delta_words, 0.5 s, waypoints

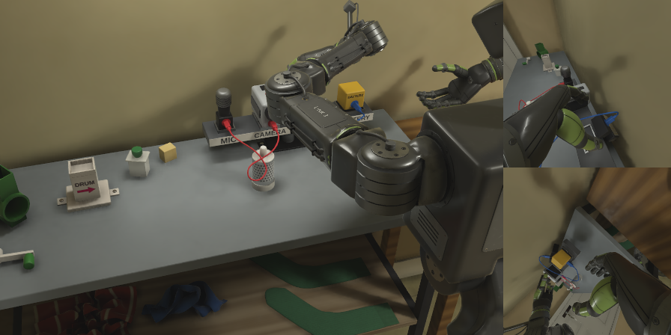R 442 747 1312, -96 -18 -21, -21 97 15, 71, tips 15 4 124, 21 91 126, 4 90 125, -12 91 121, -27 89 109. L 137 742 1333, -11 83 55, 98 0 19, 84, tips 15 2 124, 24 -96 126, 6 -96 125, -10 -40 66, -21 -39 59. Base. Camera 926, 0 61 79, 100 0 0

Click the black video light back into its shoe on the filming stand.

R right 9 down 1 away 1 tipnear 1 ccw 3 tipleft 4 close 1t500501501m500500500r500500500l499504499 L left 3 down 46 away 20 ccw 4 tipleft 1 close 1t500501500i500499500m500500500r500500500l500500499 B500500500
